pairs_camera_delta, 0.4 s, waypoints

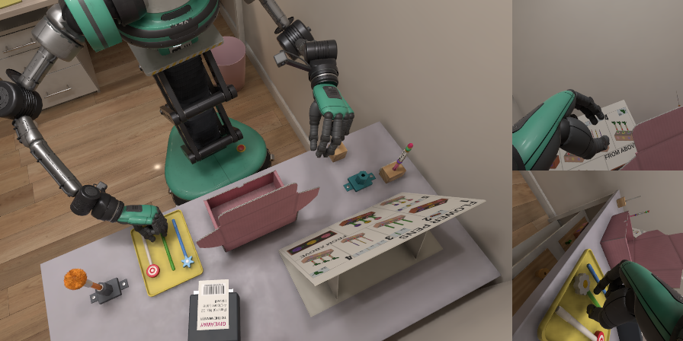R -282 186 958, 28 81 51, 91 -39 13, 10, tips 15 29 124, 15 64 125, 6 44 75, -10 40 66, -22 39 59. L 136 -49 726, -14 93 35, -31 -37 87, 26, tips 15 -26 125, 24 -68 125, 6 -67 125, -10 -40 66, -21 -39 60. Camera 950, -4 -47 -88

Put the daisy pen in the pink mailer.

R: position x=+7 y=+9 z=+11 rotation rx=+0.0 ry=-0.3 rz=-0.4 grip=+1 thumb thumb_x=+0 thumb_y=+0 thumb_z=+0 index index_x=+0 index_y=+1 index_z=+0 middle middle_x=+0 middle_y=+0 middle_z=+0 ring ring_x=+0 ring_y=+0 ring_z=+0 little little_x=+0 little_y=+0 little_z=+0 | L: position x=+0 y=-1 z=+0 rotation rx=-0.1 ry=+0.0 rz=+0.0 grip=-1 thumb thumb_x=+0 thumb_y=-1 thumb_z=+0 index index_x=+0 index_y=+0 index_z=+0 middle middle_x=+0 middle_y=+1 middle_z=+0 ring ring_x=-1 ring_y=+0 ring_z=+0 little little_x=+0 little_y=+0 little_z=+0
